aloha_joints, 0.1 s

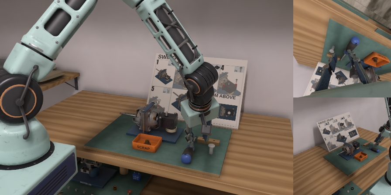R joints 35 37 -29 113 74 45 26, 402 -370 89, 50 4 -86, -52 81 -26, 42. Torso joints 399. Base. Camera -453 -464 533, 90 29 -34, 30 -95 0
[0.611, 0.646, -0.510, 1.981, 1.299, 0.793, 0.451, 0.30, 0.399, 0.000, 0.000, 0.000]

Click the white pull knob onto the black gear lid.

[0.495, 0.696, -0.574, 1.829, 1.037, 0.788, 0.525, 0.30, 0.399, 0.000, 0.000, 0.000]
